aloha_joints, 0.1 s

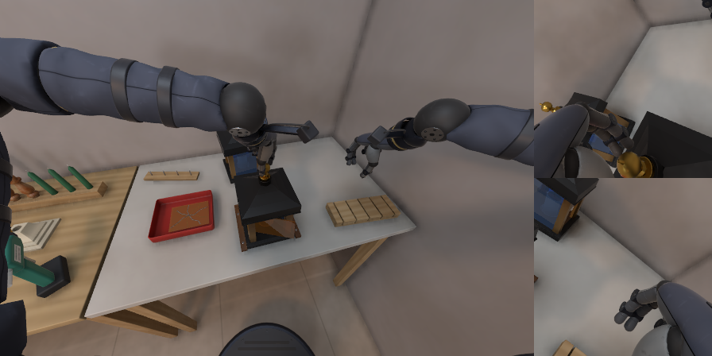R joints 127 64 -124 116 81 -53 40, 527 -263 242, 0 1 -100, 97 26 0, 40, tips 15 19 125, 23 74 125, 6 74 125, -10 40 66, -22 39 60. L joints 121 23 -105 114 77 -70 79, 490 6 279, 2 5 -100, -97 26 -1, 32, tips 15 -23 124, 24 -70 126, 6 -70 125, -10 -40 66, -22 -39 59. Torso joints 696. Base. Head 0 45. Camera 132 0 590, 71 0 -70, 0 -100 0
[2.117, 0.408, -1.837, 1.989, 1.352, -1.218, 1.376, 0.33, 0.015, -0.023, 0.124, 0.024, -0.070, 0.126, 0.006, -0.070, 0.125, -0.010, -0.040, 0.066, -0.022, -0.039, 0.059, 2.224, 1.122, -2.158, 2.025, 1.421, -0.933, 0.700, 0.42, 0.015, 0.019, 0.125, 0.023, 0.074, 0.125, 0.006, 0.074, 0.125, -0.010, 0.040, 0.066, -0.022, 0.039, 0.060, 0.696, 0.000, 0.000, 0.000, 0.001, 0.782]

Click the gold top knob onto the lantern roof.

[2.122, 0.437, -1.807, 1.977, 1.396, -1.209, 1.346, 0.33, 0.015, -0.023, 0.124, 0.024, -0.069, 0.126, 0.006, -0.070, 0.125, -0.010, -0.040, 0.066, -0.021, -0.039, 0.059, 2.224, 1.122, -2.158, 2.025, 1.421, -0.934, 0.701, 0.42, 0.015, 0.019, 0.124, 0.023, 0.075, 0.125, 0.006, 0.074, 0.125, -0.010, 0.041, 0.066, -0.021, 0.039, 0.060, 0.696, 0.000, 0.000, 0.000, 0.002, 0.783]
